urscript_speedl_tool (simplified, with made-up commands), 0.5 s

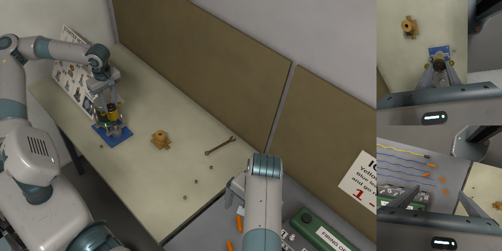R 174 885 407, 0 100 0, -72 0 69, 128. L -320 1003 965, 0 100 1, -74 0 -67, 39. Base. Camera 1202, 0 76 65, 100 -1 0

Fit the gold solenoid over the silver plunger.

right: speedl(in_tool([0.000, 0.000, 0.000, 0.00, 0.00, 0.00]), a=5)
right: rq_move(0)
left: speedl(in_tool([-0.001, 0.000, 0.032, 0.00, 0.00, 0.00]), a=5)
left: rq_move(255)
set_base([0.000, 0.000, 0.000])
